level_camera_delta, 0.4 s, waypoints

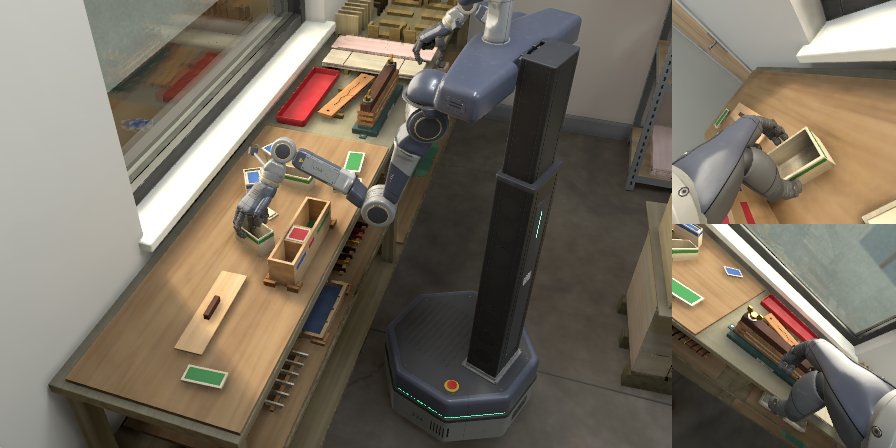R 297 1086 2138, 0 100 0, -97 0 26, 43, tips 15 17 125, 23 76 125, 7 76 125, -10 41 66, -22 39 60. L -249 1239 1468, -1 100 -1, 72 1 69, 63, tips 15 -8 124, 24 -86 126, 6 -86 125, -10 -41 64, -22 -40 57. Base. Camera 2117, -1 64 77, 100 2 0

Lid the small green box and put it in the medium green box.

R500500500500500500499t500501500i500500500m500500500r500500500l500500499 L500477500500500500499t500501500i500500500m500500500r500501502l500500502
